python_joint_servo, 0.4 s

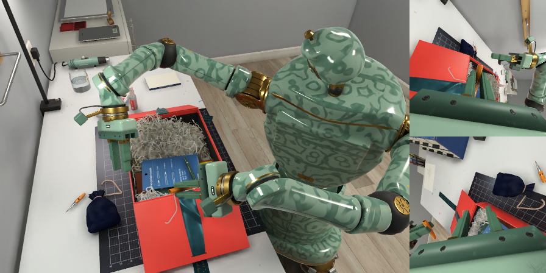R joints -8 111 42 90 145 -80 -134, 620 -416 189, 45 34 -83, -10 -90 -43, 36. L joints 112 -6 -66 62 -98 61 15, 624 -233 210, 8 -87 -48, -54 -44 72, 11. Torso joints 97. Camera 988 28 774, -65 -36 -67, -48 88 0
right.servo_j([-0.148, 1.936, 0.732, 1.562, 2.530, -1.389, -2.335])
right.gripper.move(0.036)
left.servo_j([1.952, -0.097, -1.159, 1.086, -1.702, 1.070, 0.266])
left.gripper.move(0.011)
torso.move(0.097)

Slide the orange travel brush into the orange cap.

right.servo_j([-0.318, 2.025, 0.743, 1.230, 2.521, -1.458, -2.672])
left.servo_j([1.952, -0.074, -1.189, 1.166, -1.734, 0.959, -0.232])
left.gripper.move(0.000)
